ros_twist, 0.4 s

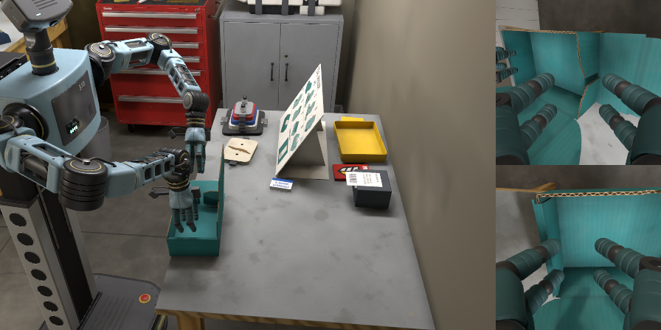R 442 -76 897, 11 0 -99, -16 99 -1, 31, tips 18 -24 131, 19 24 131, -19 24 131, -19 -24 131. L 397 148 925, 11 -60 -80, -13 78 -61, 46, tips 18 31 131, 19 -31 131, -19 -31 131, -19 31 131. Base. Camera 824 -1050 1826, -17 80 -58, 98 20 -1

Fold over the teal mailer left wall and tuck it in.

right_twist: {linear: {x: 0.020, y: 0.054, z: -0.145}, angular: {x: -0.02, y: 0.09, z: -0.01}}
right_gripper: {position: 0.032}
right_thumb: {thumb_x: 0.000, thumb_y: 0.000, thumb_z: 0.000}
right_index: {index_x: 0.000, index_y: 0.000, index_z: 0.000}
right_middle: {middle_x: 0.000, middle_y: 0.000, middle_z: 0.000}
right_ring: {ring_x: 0.000, ring_y: 0.000, ring_z: 0.000}
left_twist: {linear: {x: -0.111, y: 0.173, z: -0.133}, angular: {x: -0.15, y: -0.02, z: 0.00}}
left_gripper: {position: 0.046}
left_thumb: {thumb_x: 0.000, thumb_y: 0.000, thumb_z: 0.000}
left_index: {index_x: 0.000, index_y: 0.000, index_z: 0.000}
left_middle: {middle_x: 0.000, middle_y: 0.000, middle_z: 0.000}
left_ring: {ring_x: 0.000, ring_y: 0.000, ring_z: 0.000}
cmd_vel: {linear: {x: 0.000, y: 0.000}, angular: {z: 0.000}}
